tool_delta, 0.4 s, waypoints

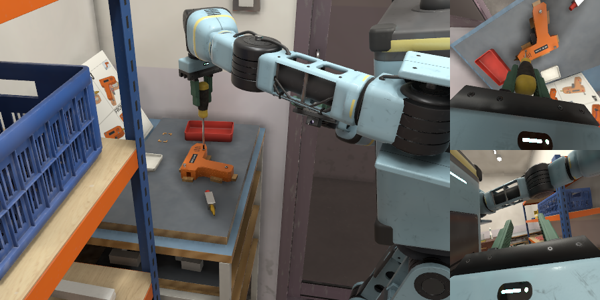R 192 437 990, -42 -48 -77, -87 -3 50, 52. L -65 498 1163, 1 100 -1, -76 0 -65, 29. Base. Camera 1571, 0 49 87, 100 0 0

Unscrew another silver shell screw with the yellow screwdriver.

R500500500500499500500 L499502505500500445471 B500500500
